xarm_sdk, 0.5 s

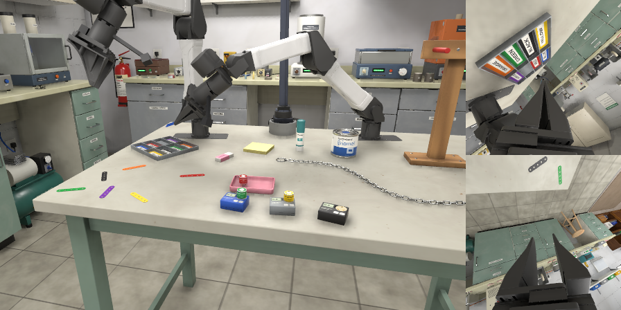R 371 -507 228, 33 -47 -82, 94 19 27, 32. L 248 -335 98, -19 -79 -59, 33 -62 71, 1. Camera 1179 -95 322, -94 -7 -33, -7 100 -1
right.set_servo_cartesian([370.7, -507.2, 228.3, 161.6, 30.2, 92.1])
right.set_gripper_position(368)
left.set_servo_cartesian([248.3, -334.9, 97.9, 129.5, 22.2, 3.7])
left.set_gripper_position(7)

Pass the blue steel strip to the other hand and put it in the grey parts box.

right.set_servo_cartesian([307.3, -602.5, 220.1, 161.7, 33.9, 91.4])
left.set_servo_cartesian([221.8, -371.9, 69.7, 128.1, 30.0, -2.1])
left.set_gripper_position(0)
